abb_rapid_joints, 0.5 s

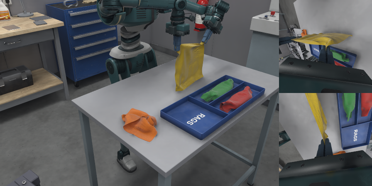R joints 112 33 -107 105 -76 80 -21, 439 -112 239, 5 0 -100, 100 -1 5, 2. L joints 57 50 -49 108 -80 78 -146, 439 121 223, 1 -65 -76, 27 73 -63, 2. Torso joints 465. Base. Camera 1201 -1049 665, -65 58 -49, 67 74 -2
T_ROB_R: MoveAbsJ [112.1,33.0,-106.7,105.5,-75.7,80.3,-20.6], vmax, fine, tool0;
T_ROB_R: g_MoveTo 2.0;
T_ROB_L: MoveAbsJ [56.9,49.9,-49.1,108.5,-79.9,77.7,-145.7], vmax, fine, tool0;
T_ROB_L: g_MoveTo 2.0;
Set_torso [465.1];
Set_base [0.0,0.0,0.0];

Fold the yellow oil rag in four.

T_ROB_R: MoveAbsJ [112.5,35.0,-107.5,112.9,-79.4,78.0,-14.7], vmax, fine, tool0;
T_ROB_R: g_MoveTo 0.0;
T_ROB_L: MoveAbsJ [54.0,52.8,-49.0,113.5,-80.7,75.5,-144.5], vmax, fine, tool0;
T_ROB_L: g_MoveTo 0.0;
Set_base [-0.1,-0.2,0.0];
